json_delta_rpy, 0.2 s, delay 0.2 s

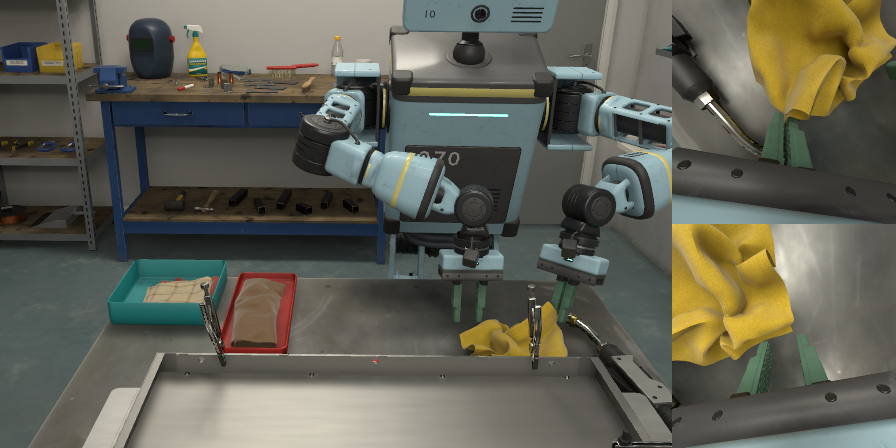R 501 -27 40, 15 0 -99, 6 -100 1, 30. L 511 139 51, 22 -19 -96, -67 -74 -1, 4. Base. Camera 1638 -235 659, -93 -3 -36, -4 100 1

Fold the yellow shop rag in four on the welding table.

{"right": {"position": {"x": 0.7, "y": -1.7, "z": -6.6}, "rotation": {"roll": -0.6, "pitch": 3.0, "yaw": 1.7}}, "left": {"grip": 0.06}}
